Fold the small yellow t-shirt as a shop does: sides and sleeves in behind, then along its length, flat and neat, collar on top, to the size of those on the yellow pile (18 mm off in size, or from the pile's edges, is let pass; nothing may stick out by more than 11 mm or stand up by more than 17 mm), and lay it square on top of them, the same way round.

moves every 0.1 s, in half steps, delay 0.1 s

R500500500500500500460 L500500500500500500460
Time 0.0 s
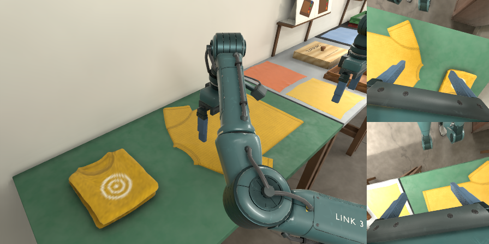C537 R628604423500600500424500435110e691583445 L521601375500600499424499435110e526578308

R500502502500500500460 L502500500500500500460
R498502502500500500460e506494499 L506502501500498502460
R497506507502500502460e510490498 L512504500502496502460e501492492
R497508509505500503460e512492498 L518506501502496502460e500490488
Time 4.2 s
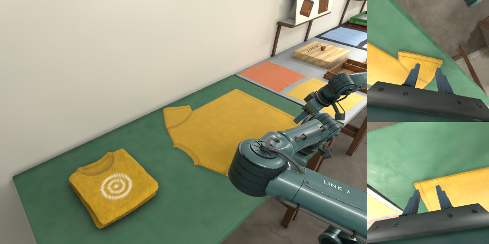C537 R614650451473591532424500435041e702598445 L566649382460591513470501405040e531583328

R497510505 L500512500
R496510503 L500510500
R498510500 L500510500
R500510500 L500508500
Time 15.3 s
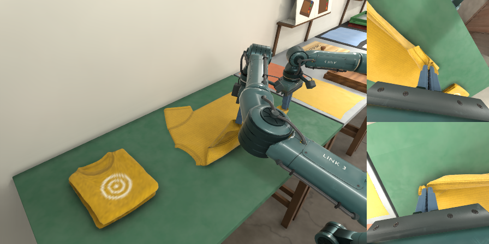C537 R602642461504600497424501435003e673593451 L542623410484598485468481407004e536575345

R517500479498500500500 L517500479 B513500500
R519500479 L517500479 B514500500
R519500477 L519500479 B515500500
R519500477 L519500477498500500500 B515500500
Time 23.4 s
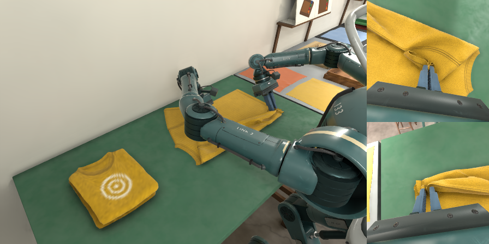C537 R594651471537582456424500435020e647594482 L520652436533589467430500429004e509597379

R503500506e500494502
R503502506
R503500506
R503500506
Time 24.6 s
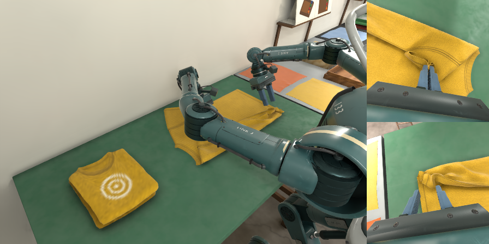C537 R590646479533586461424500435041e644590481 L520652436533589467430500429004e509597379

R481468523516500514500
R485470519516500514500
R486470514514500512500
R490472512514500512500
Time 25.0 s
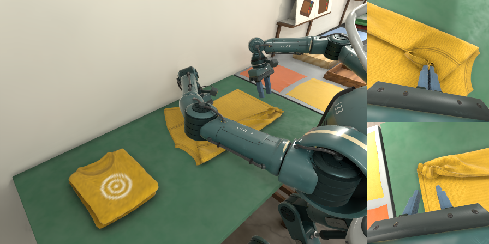C537 R586639483524593471424500435041e646586481 L520652436533589467430500429004e509597379

R493476509512500510500
R495482507509500509500
R495486505507500505500
R496492503
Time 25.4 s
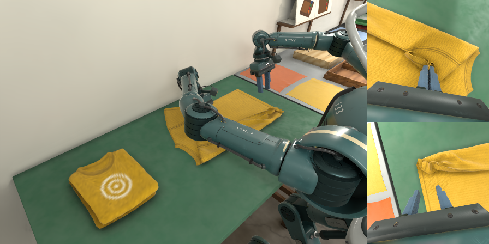C537 R585634485518596479424500435041e648583481 L520652436533589467430500429004e509597379

R498496500500500502500
hold
hold
hold
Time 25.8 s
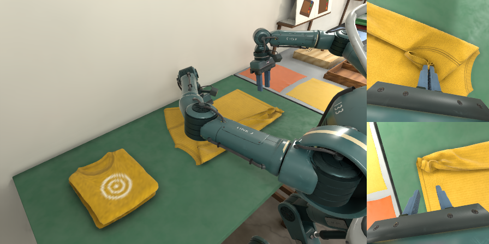C537 R585633485517597480424500435041e649583481 L520652436533589467430500429004e509597379

L500498498
L501494496
L505486493502500502500
L506482489503498504500
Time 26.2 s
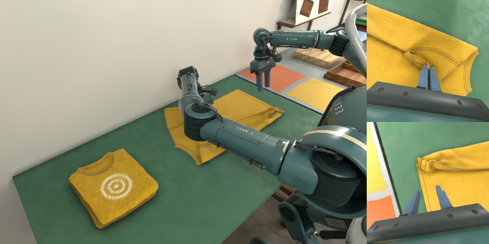C537 R585633485517597480424500435041e649583481 L521650435533589468430500429004e508596378

L508476485505496503500
L509472482505496503500
L513468478505496505500
L514468476507496507500
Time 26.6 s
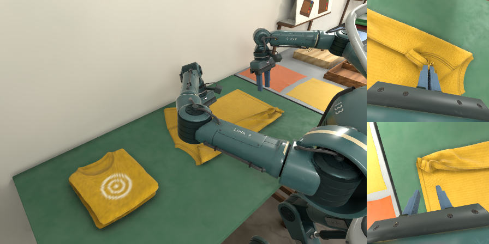C537 R585633485517596480424500435041e648583481 L523645431530591472432500427004e504593372

L516468471507496507500
L518470471507496507500
L519474469507496509500
L519478467508494511500
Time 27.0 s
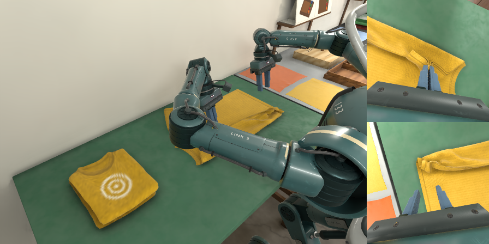C537 R585633485517596480424500435041e648583481 L526638425525594478434500425004e499589363

L519480467510494511500
L519484469509496509500
L516486473507496507500e491482471
Re500492498 L514488476505496507500
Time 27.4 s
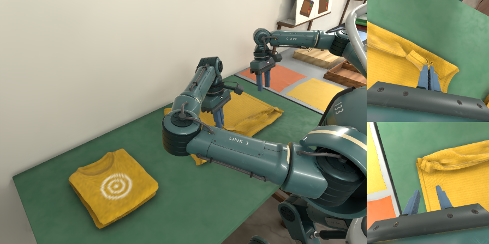C537 R585634485517596480424500435041e649583481 L530635419519597486437500422004e496586355

L513492478505498507500
L511494482505498505500
L508496489503498504500
L505496493
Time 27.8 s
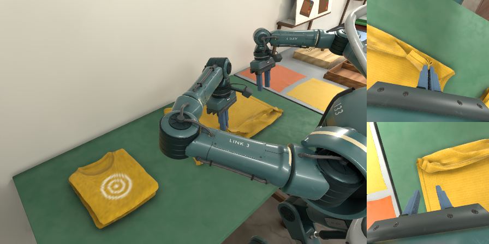C537 R585633485517596480424500435041e648582481 L533633415515598489439500421004e495584352

hold
hold
hold
hold
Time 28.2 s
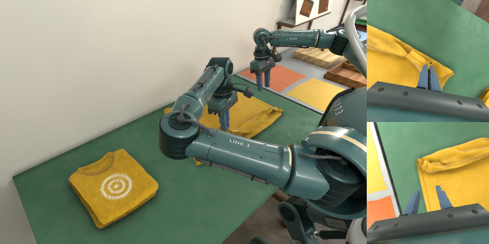C537 R584633485517597480424500435041e648582481 L533633414514598489439500421004e495584352

hold
L502500498502500502500
L505500493
L510498488503498504500
L516498483503496506500
L519498479505494507500
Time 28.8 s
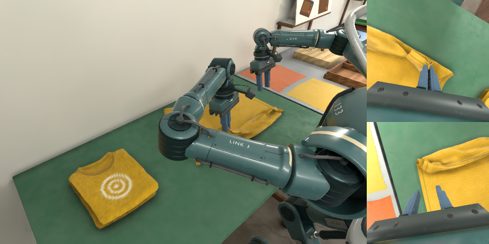C537 R584633485517596480424500435041e648582481 L535633413512599491439500420004e495583350

L522498474505494507500
L524498470505494509500
L526500470507492509500
L526502470508492511500
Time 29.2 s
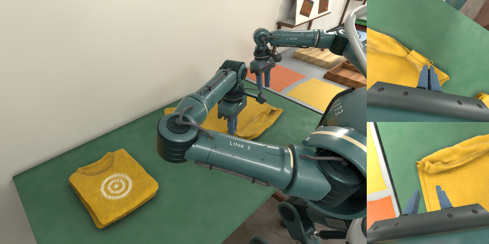C537 R585633485517596480424500435041e648582481 L539632407506600495443500418004e494582346

L526506470508492511500
L524508474506494511500
L521510477506494511500
L517508479505494509500
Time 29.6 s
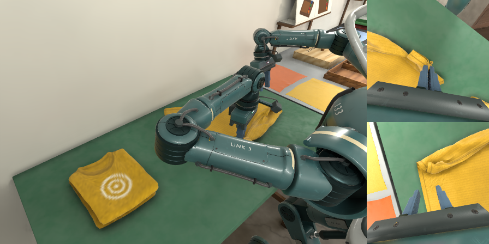C537 R585633485517596480424500435041e648582481 L545634401498600501448500415004e494581346

L514508484505496507500
L508506489503496506500e502488502
L507504493e503490504
hold
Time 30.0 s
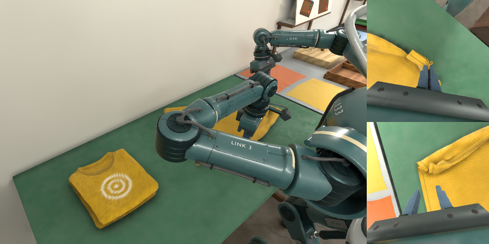C537 R584633485517596480424500435041e648582481 L547635398493600504451500413004e495579346

hold
hold
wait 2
R502500500502500500503
R502500500502502500500
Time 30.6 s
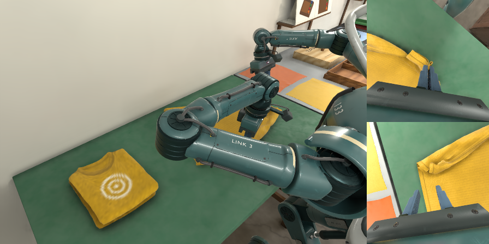C537 R585634485517597480424500435041e649582481 L547635398493600504450500413004e495579346

R500500498500506502497
R499502496500508502500
R501502494502510502500
R501502494503512504500
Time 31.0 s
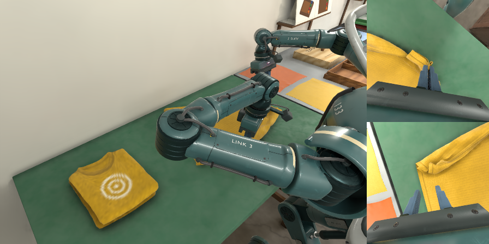C537 R585634484515597480420500440038e650582481 L547635398493600504450500413004e495579346

R501502494503514506500
R501502494505516505500
R501502492505520505500
R501502492505522505500
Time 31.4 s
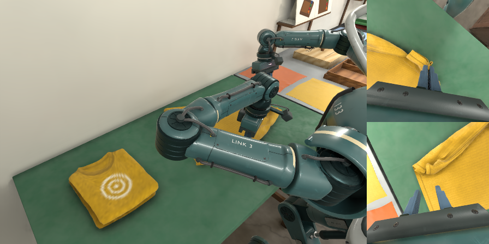C537 R585634483509598482413498450038e654582482 L547635398493600504450500413004e495579346

R500504490505524505500
R500504488505524507500
R500502488507526509500
R502502488507530509500
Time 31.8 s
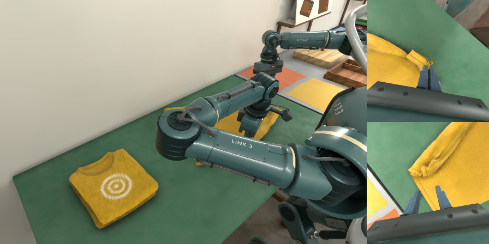C537 R585635481501599486406496467038e659582482 L547635398493600504450500413004e495579346

R502504488507530509500
R502504488507532509500
R502504488507534509500
R502504488507534509500
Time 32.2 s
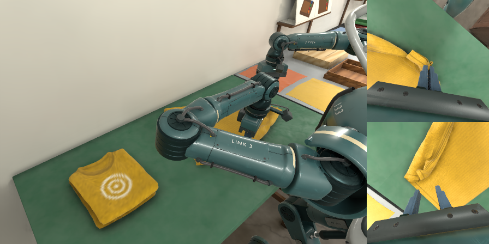C537 R585636478491599492401491489038e665583481 L547635398493600504450500413004e495579346

R502506486507534509500
R504506485507536509500
R504504487508536511500e519492495
R504502487508536511500
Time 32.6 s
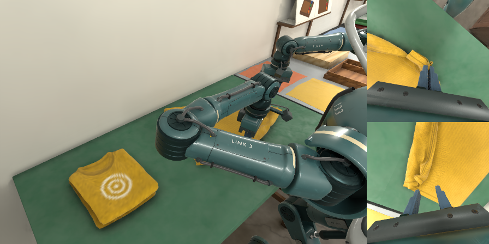C537 R586637475484599502402484515038e669582480 L547635398493600504450500413004e495579346

R504502485508536511500
R504504485507536509500
R504504487509536509500
R504504487509536509500
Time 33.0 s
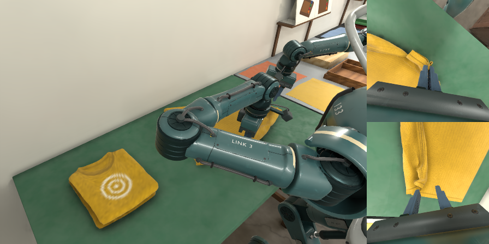C537 R587638472478596515413474541038e672582480 L547635398493600504450500413004e495579346

R504504487508536511500
R504504489508536511500
R506504489507534509500
R506502487507532509500
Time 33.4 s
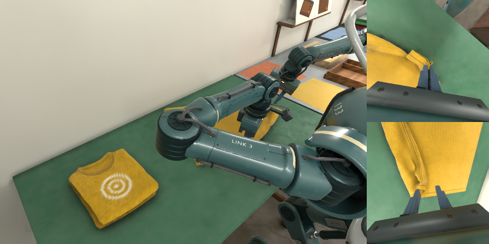C537 R588638469476594526428465560038e671582480 L547635398493600504450500413004e495579346

R504502489507530509500
R504504489507530507500
R504504489505528507500e480492501
R504502489505526507500
